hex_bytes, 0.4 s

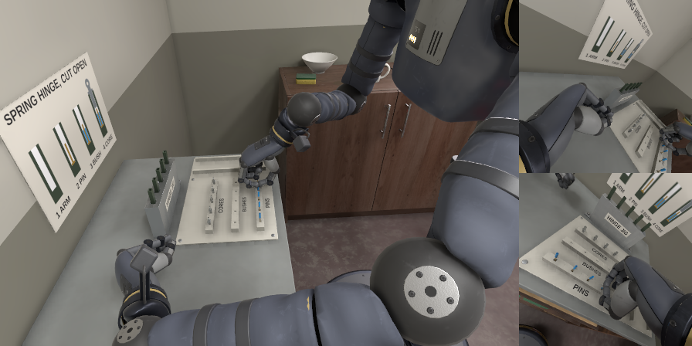R -21 483 615, -2 100 -1, -100 -2 -4, 0, tips 17 39 104, 20 51 105, 6 43 73, -10 40 65, -22 39 58. L -182 431 396, 31 34 89, 94 0 -33, 0, tips 14 -39 123, 22 -48 125, 4 -49 125, -12 -51 122, -28 -53 110. Base. Camera 499, -2 58 81, 100 3 0

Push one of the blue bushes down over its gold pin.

800802825800800800FFF8008008008097F47FD800800800800800800800800800800800800800800800FFF800800800800800800800800800800800800800800800800800800
